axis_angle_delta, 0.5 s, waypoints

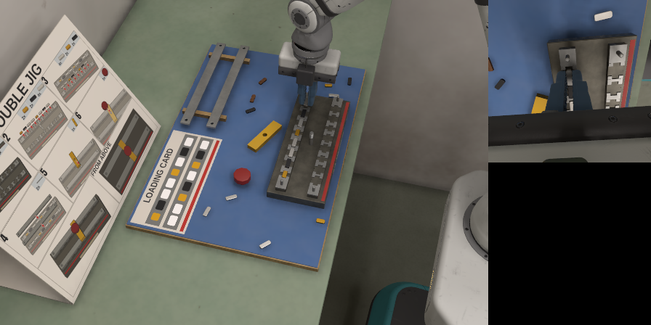R 483 -169 59, 1 0 -100, -100 -6 -1, 7. Camera 269 738 991, 23 -59 -77, -94 -33 -3

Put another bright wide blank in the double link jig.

position: 0.0 0.0 -0.7; rotation: 0.52 0.22 -0.82 0.2; gripper: 0.0
